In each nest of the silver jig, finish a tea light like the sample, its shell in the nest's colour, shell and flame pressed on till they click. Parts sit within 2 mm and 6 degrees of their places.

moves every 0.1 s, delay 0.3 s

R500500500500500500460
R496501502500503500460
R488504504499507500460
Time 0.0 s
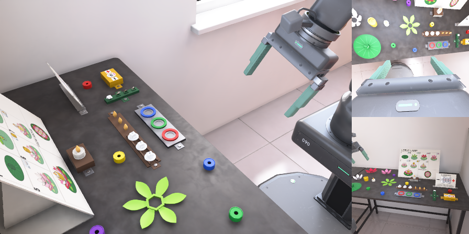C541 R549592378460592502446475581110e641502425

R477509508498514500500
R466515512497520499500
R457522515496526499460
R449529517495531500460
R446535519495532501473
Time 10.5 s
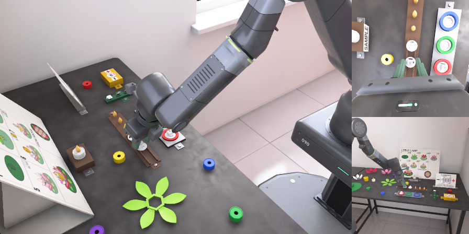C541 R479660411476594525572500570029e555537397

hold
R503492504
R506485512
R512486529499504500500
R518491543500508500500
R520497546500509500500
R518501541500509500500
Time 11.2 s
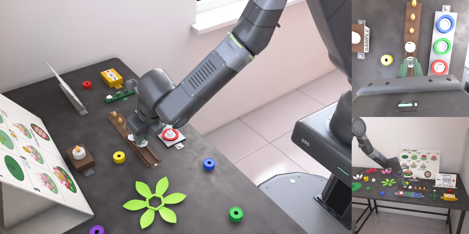C541 R479658412476594525572500570014e556535399

R513503531500507500500
R509503521501504500500
R505501510501502500500
hold
hold
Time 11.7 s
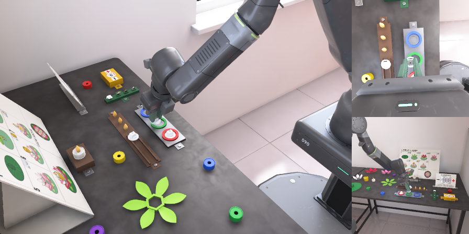C541 R489656435480594527581500558014e559531410

hold
hold
R503502497
R504505495
R503506497
R502505499
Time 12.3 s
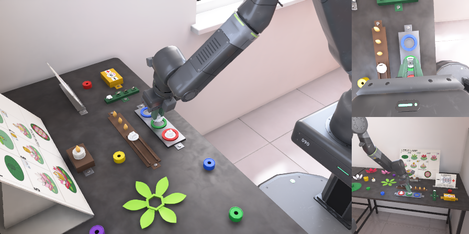C541 R490657438480594529582500557014e558531411

R501505500
R501504500
hold
hold
R501500500500500500512
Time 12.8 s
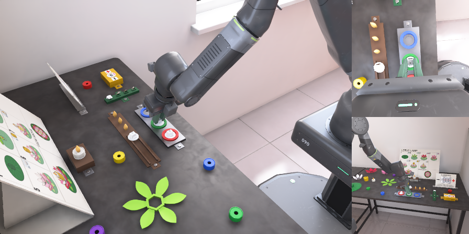C541 R490660436480594529582500557014e557533410

hold
hold
hold
hold
hold
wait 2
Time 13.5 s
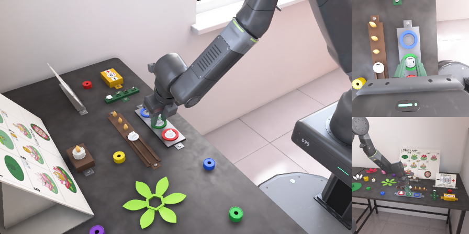C541 R490661437480594529582500557026e557533411

R500489498
R497481495500500501503
R485479484500496501500
R473483473500492500500
R470491468500492500500
R473498471501493500500
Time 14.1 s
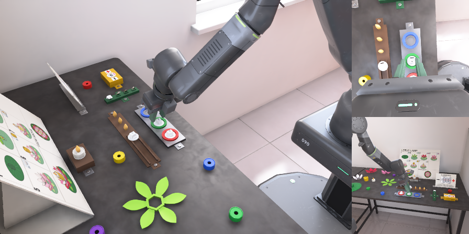C541 R490657436480594529582500557026e559531410

R479502478501494500500
R486502485500496501500
R494501493
hold
R501499500
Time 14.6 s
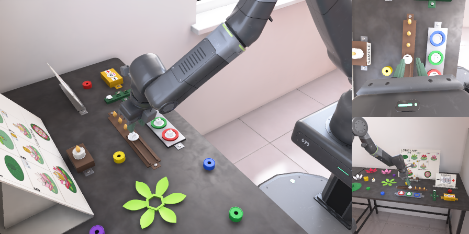C541 R474654421476593526573499568029e555535403

hold
R501500500
R499507502
R498514504
R498514503
R499510502
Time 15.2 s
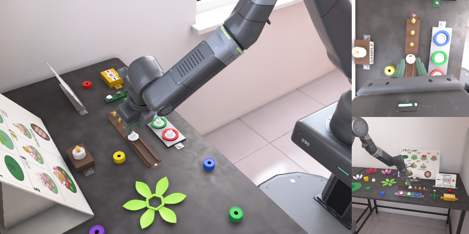C541 R473654420475593526573500568029e555536402

R500505501500499500500
hold
hold
R501499500500500500480
hold
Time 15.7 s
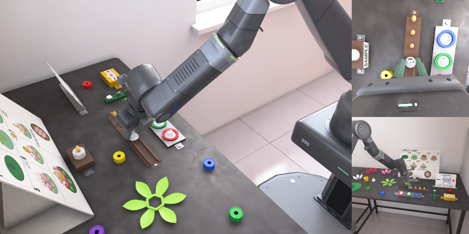C541 R472660421476594526572500569029e551540403

hold
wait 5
R502493502500500500490
R503487507500501500500
R507486520500503500500
R511490534500505500500
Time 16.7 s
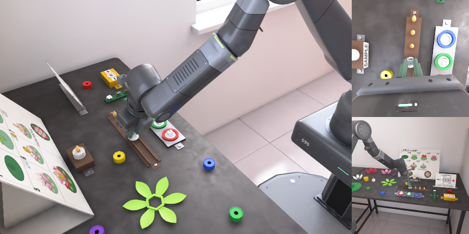C541 R472660421476594526572500569014e551540403

R513494542500507500500
R513498544500507500500
R512501539500506500500
R510502532501505501500
R508503523501504501500
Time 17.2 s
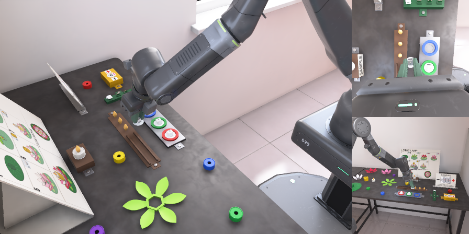C541 R476655434478594527577500564014e554536410

R506502515500503500500
R503501507
R501499502
hold
hold
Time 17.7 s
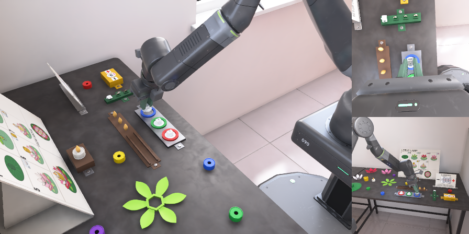C541 R480657450480594529582500557014e554536418

R502502498
R503505496
R503506497
R502505499
R501505500
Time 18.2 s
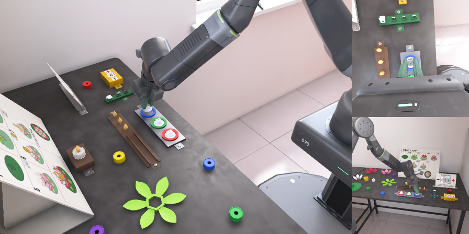C541 R481658450480594529583500556014e554536418

R501504500
hold
hold
R501500500500500500512
hold
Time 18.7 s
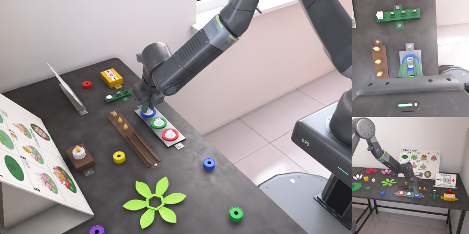C541 R481661450480594529583500556014e552537418

hold
hold
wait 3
R500491500
R497483502501499500517
R485481511501496501500
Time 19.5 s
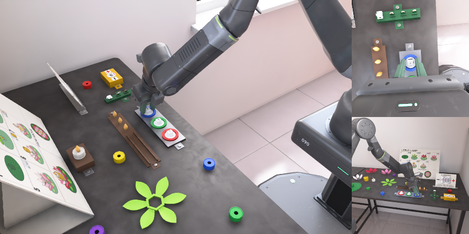C541 R481661450480594529583500556026e552538418

R472483520501492501500
R463487527501490501500
R459491529501489502500
R459494529501488502500
R459496529501488502500
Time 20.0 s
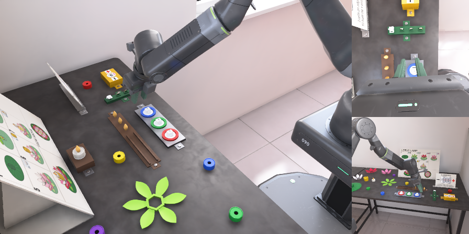C541 R472653456477593528578500563030e552537420

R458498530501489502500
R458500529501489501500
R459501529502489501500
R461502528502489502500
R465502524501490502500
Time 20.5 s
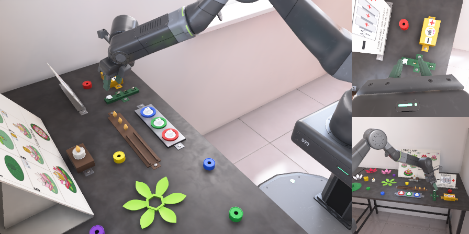C541 R448652473469592524562501578043e543550430

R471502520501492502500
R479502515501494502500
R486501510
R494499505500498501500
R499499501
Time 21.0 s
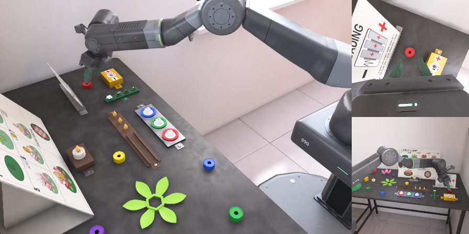C541 R429654486464591520547500588043e533573439

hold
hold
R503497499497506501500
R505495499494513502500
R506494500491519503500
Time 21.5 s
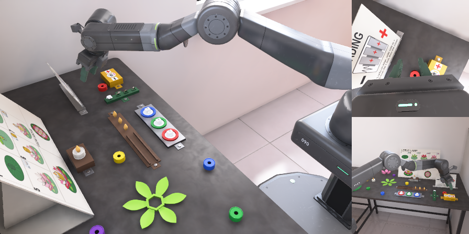C541 R426654488462591519545500589043e532580441

R506494499488524504500
R507495499485531504500
R508495499482537505500
R508494499481540505500
R507494499481542505500
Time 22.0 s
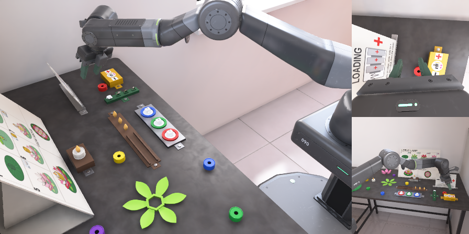C541 R429652488463592516571516569043e533578441

R507495499481543504500
R507496499480543503500
R507496499480543503500
R507496499481543503500
R507496498482543502500
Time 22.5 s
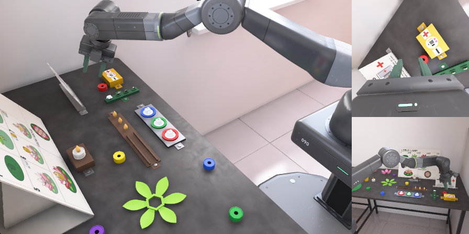C541 R432650487466593510593535490043e534574443

R506497498481543501500
R506498499481543501500
R506498500482543500500
R506498499482543500500
R506499499482543499500
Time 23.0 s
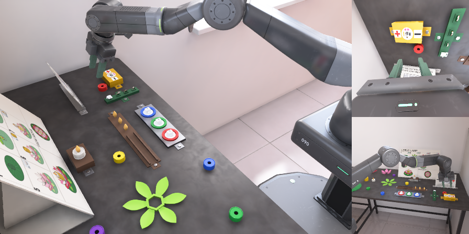C541 R435649487468595503551520416043e535573444

R506499499481543498500
R505500499482543498500
R504500499482543498500
R504500499482543497500
R504501499482543496500
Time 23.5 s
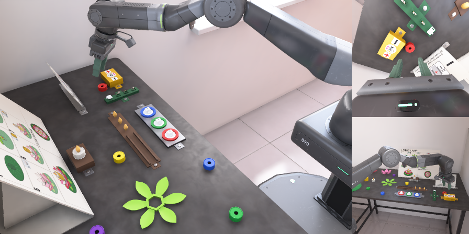C541 R437649487469595496473487405043e536572447

R504501499482543495500
R504501499483542495500
R504501500483542494500
R503502499482543493500
R503503499483542493500
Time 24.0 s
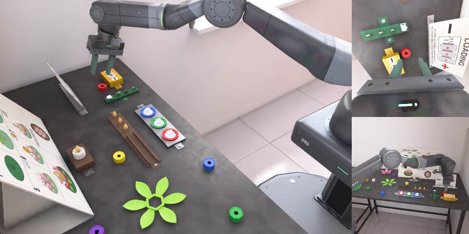C541 R439650486470595489413468463043e536573449

R503503499484541493500
R502503499484539493500
R502503500486534493500
R502503500489528494500
R501503500492521496500
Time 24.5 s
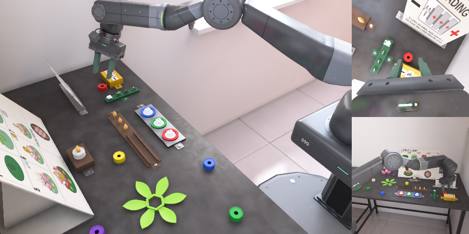C541 R440652486471594482413482545043e536575451

R501503499494515497500
R501501500496508498500
hold
hold
hold
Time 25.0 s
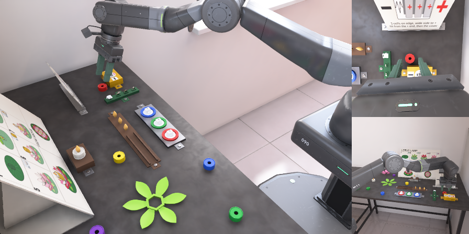C541 R440654486471593478439500579043e536578453

hold
hold
R502499499
hold
R502498499
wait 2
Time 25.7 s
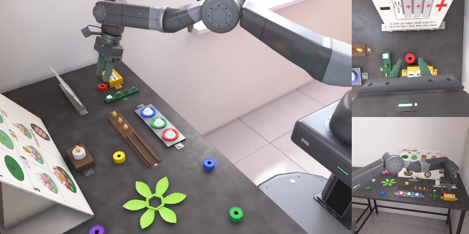C541 R440654486471593477439500579043e536579453

hold
R500506498500502500500
R499513496500504500500
R498517496500504500500
R498516496501504500500
R499513497
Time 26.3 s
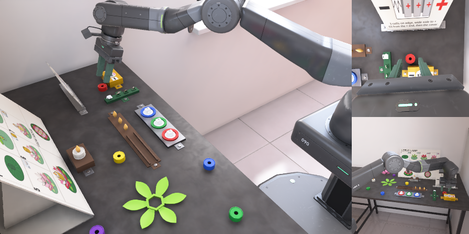C541 R440656485471593478440500580043e536579453

R500508497500501501500
R500503499
hold
hold
R501499500500500500475
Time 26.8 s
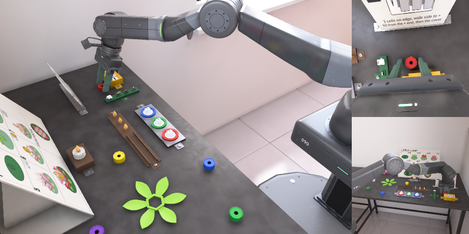C541 R438664484469593480444500583043e534582452

hold
hold
hold
hold
hold
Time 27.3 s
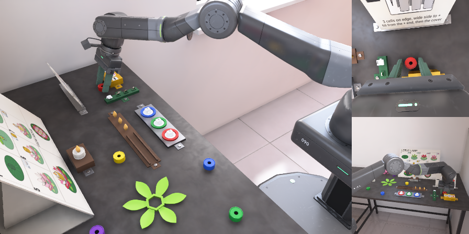C541 R438664484469593480444500583042e534582452

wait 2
R503491498
R506483495
R515479485
R525480476
R532482469
R536487466
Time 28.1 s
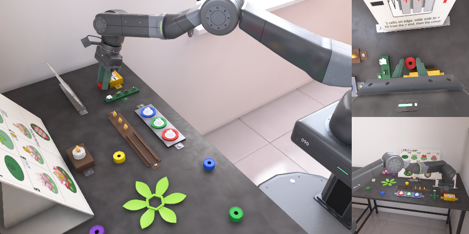C541 R439660483469593480444500583031e535578451

R537491464
R537494464
R537496464
R537497464
R537498464
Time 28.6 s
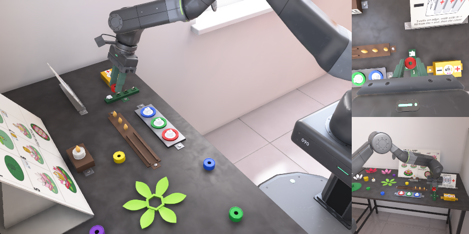C541 R455653466469593480445499583031e546551442

R537499464
R537501464
R537502464
R536503464
R535503466
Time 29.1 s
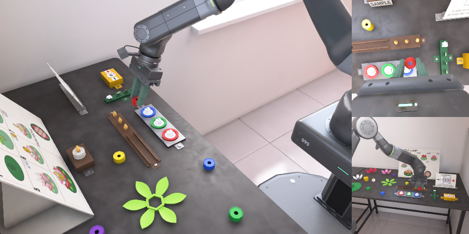C541 R475652447469593480445499583031e557534431

R531503470
R525504476
R519504482
R513502487
R507500494
